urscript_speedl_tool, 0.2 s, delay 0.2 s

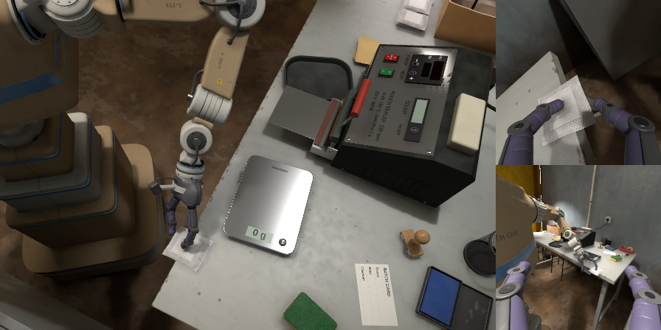R -595 497 215, 96 7 29, 29 -6 -95, 126, tips 0 -74 146, 0 74 147. L -125 792 226, -18 69 -70, -61 48 63, 40, tips 0 29 146, 0 -28 147. Camera 798, 4 89 46, 100 -4 0

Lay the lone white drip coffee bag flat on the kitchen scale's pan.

speedl(in_tool([0.000, 0.000, 0.000, 0.00, 0.00, 0.00]), a=5) # right
rq_move(0) # right
set_thumb([0.000, 0.000, 0.000]) # right
set_index([0.000, 0.000, 0.000]) # right
speedl(in_tool([-0.010, -0.006, 0.005, 0.21, 0.14, 0.42]), a=5) # left
rq_move(220) # left
set_thumb([0.000, -0.047, 0.000]) # left
set_index([0.000, 0.050, 0.000]) # left
